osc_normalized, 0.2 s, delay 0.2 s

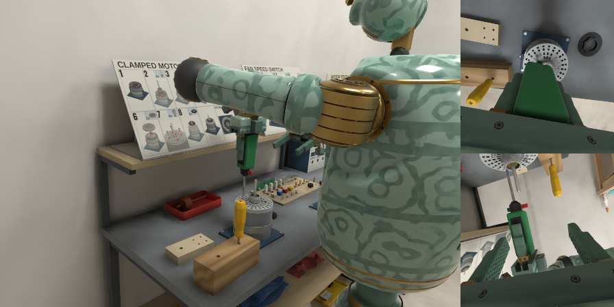R 360 -96 291, 12 93 -36, -99 13 0, 85. L 428 26 273, 0 1 -100, -10 -99 -1, 42. Base. Camera -194 779 548, 65 -71 -27, -73 -68 5

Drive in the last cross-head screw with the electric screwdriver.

[0.000, 0.000, 0.000, 0.000, 0.000, 0.000, -0.54, 0.005, -0.003, 0.058, 0.006, 0.006, 0.109, 0.42, 0.000, 0.000, 0.000]
